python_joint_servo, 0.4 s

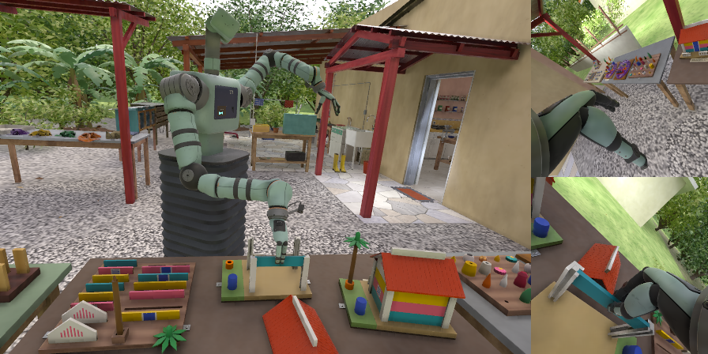R joints 18 16 -9 79 13 -101 111, 475 -357 829, 2 -1 -100, 38 -93 2, 2, tips 12 30 105, 17 44 106, 3 47 105. L joints -12 135 11 115 117 -42 49, 435 355 1231, 0 0 -100, -100 0 0, 81, tips 13 10 103, 18 -89 104, 3 -90 105. Torso joints 367. Base. Camera 679 -1042 1280, -35 90 -27, 92 38 6
right.servo_j([0.316, 0.285, -0.151, 1.381, 0.229, -1.771, 1.936])
right.gripper.move(0.002)
right.move_thumb(0.012, 0.030, 0.105)
right.move_index(0.017, 0.044, 0.106)
right.move_middle(0.003, 0.047, 0.105)
left.servo_j([-0.204, 2.350, 0.196, 1.999, 2.040, -0.739, 0.860])
left.gripper.move(0.081)
left.move_thumb(0.013, 0.010, 0.103)
left.move_index(0.018, -0.089, 0.104)
left.move_middle(0.003, -0.090, 0.105)
torso.move(0.367)
base.move(0.000, 0.000, 0.000)

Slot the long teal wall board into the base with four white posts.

right.servo_j([0.362, 0.296, -0.262, 1.086, 0.134, -1.495, 1.995])
right.gripper.move(0.000)
right.move_thumb(0.015, 0.044, 0.101)
right.move_index(0.017, 0.038, 0.103)
right.move_middle(0.003, 0.045, 0.104)
